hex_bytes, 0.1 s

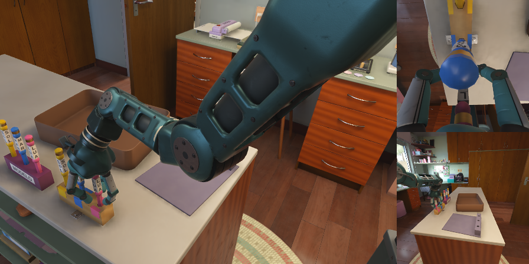R -207 531 491, 0 100 0, 89 0 46, 31, tips 0 -24 152, 20 12 152, -20 12 152. Base. Camera 614, 3 56 83, 100 -6 0

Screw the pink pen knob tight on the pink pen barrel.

801800776800800800CA5800800800800800800800800800800800800
